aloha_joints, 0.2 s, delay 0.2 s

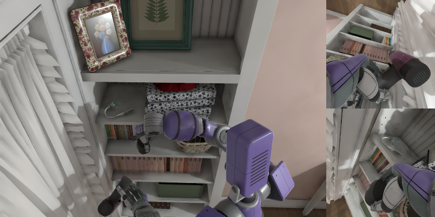R joints 145 -20 -100 36 -73 101 -112, 428 155 1436, -8 2 -100, 96 -27 -9, 53, tips 16 11 125, 24 80 126, 7 80 125, -10 42 56. L joints 78 120 -30 132 -60 51 43, 322 347 1428, 100 3 7, -8 49 87, 36, tips 16 -23 124, 20 -74 125, 4 -73 126, -12 -76 121. Torso joints 540. Camera -147 557 2285, 55 -50 -68, -68 -73 -1
[1.357, 2.093, -0.517, 2.309, -1.053, 0.895, 0.758, 0.37, 0.016, -0.023, 0.124, 0.020, -0.074, 0.125, 0.004, -0.073, 0.126, -0.012, -0.076, 0.121, 2.531, -0.355, -1.742, 0.627, -1.272, 1.756, -1.950, 0.56, 0.016, 0.011, 0.125, 0.024, 0.080, 0.126, 0.007, 0.080, 0.125, -0.010, 0.042, 0.056, 0.540]

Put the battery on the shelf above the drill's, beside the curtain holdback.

[1.345, 2.089, -0.512, 2.311, -1.065, 0.895, 0.761, 0.22, 0.011, -0.064, 0.106, 0.020, -0.044, 0.115, 0.004, -0.057, 0.120, -0.012, -0.071, 0.120, 2.498, -0.346, -1.700, 0.743, -1.505, 1.739, -2.107, 0.40, 0.019, 0.059, 0.109, 0.022, 0.054, 0.120, 0.006, 0.056, 0.117, -0.010, 0.042, 0.056, 0.542]
